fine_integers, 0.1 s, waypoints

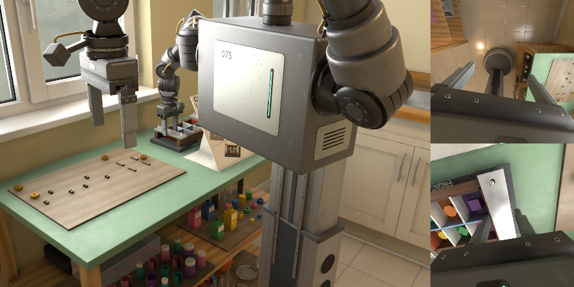R -146 -758 70, 0 -1 -100, 98 22 0, 50. L 456 34 452, 0 0 -100, 0 -100 0, 110. Base. Camera 716 634 693, -58 -72 -38, -79 62 2
-14602,-75805,6975,19577,24515,-75,5030,45603,3377,45213,-31409,-1,10,11000,0,0,0

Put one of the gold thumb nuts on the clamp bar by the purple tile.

-14599,-75773,7203,19511,24651,-38,5030,45659,3332,45315,-31414,-2,7,11000,0,0,-2
